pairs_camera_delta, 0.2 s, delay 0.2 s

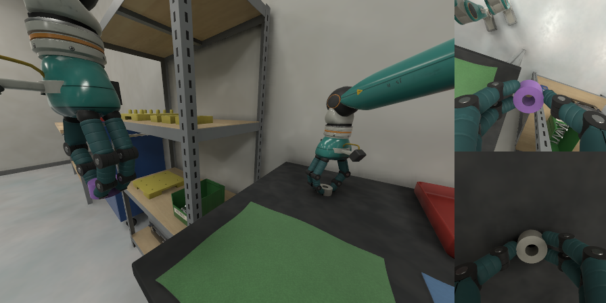R 285 102 439, -2 96 26, -99 1 -12, 27, tips 0 -22 145, 12 22 146, -12 22 146. L -174 40 211, 0 97 25, -91 -11 40, 26, tips 0 22 145, 12 -20 146, -12 -23 146. Base. Head 5 15. Camera 232, 0 -97 -26

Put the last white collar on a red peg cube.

R: position x=-1 y=-26 z=-7 grip=-15 thumb thumb_x=+0 thumb_y=+12 thumb_z=-4 index index_x=+0 index_y=-9 index_z=-3 middle middle_x=+0 middle_y=-9 middle_z=-3 | L: position x=+0 y=+0 z=+0 grip=-15 thumb thumb_x=+0 thumb_y=-16 thumb_z=-6 index index_x=+0 index_y=+13 index_z=-5 middle middle_x=+0 middle_y=+15 middle_z=-5 | base forward=+0 left=+0 turn_left=+0.0
